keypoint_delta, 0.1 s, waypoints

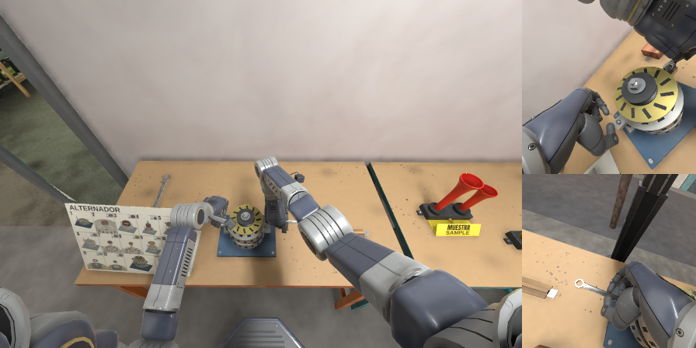R 96 718 361, 36 93 9, -10 14 -98, 1, tips 17 34 107, 19 55 108, 6 45 62, -10 43 56, -22 42 50. L -142 689 365, 0 100 0, -27 0 -96, 8, tips 18 -31 106, 18 -64 108, 6 -44 74, -10 -41 66, -22 -39 60. Base. Head 0 50. Camera 838, 0 77 64, 100 0 0

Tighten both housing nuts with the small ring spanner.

R499500499501500495501499504t501506496i501494496m500500500r500500500l500500500 L500500500t500500500i500500500m500500500r500500500l500500500 B500500500
